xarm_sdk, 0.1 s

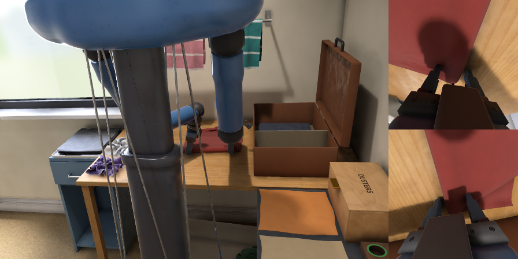R 519 -164 785, 12 4 -99, 99 10 13, 60. L 498 47 783, 10 26 -96, -99 -10 -13, 60. Base. Camera -979 -346 1516, 90 22 -38, 20 -98 -8
right.set_servo_cartesian([519.1, -163.9, 784.7, 172.8, -1.8, 96.0])
right.set_gripper_position(545)
left.set_servo_cartesian([498.2, 46.9, 782.7, -172.2, 14.5, -82.4])
left.set_gripper_position(541)
base.move(0.0, 0.0, 0.0)

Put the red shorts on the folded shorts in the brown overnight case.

right.set_servo_cartesian([519.3, -163.9, 783.4, 172.7, -1.8, 96.0])
left.set_servo_cartesian([498.9, 47.7, 781.4, -172.3, 14.5, -82.4])
base.move(0.0, 0.1, 0.0)
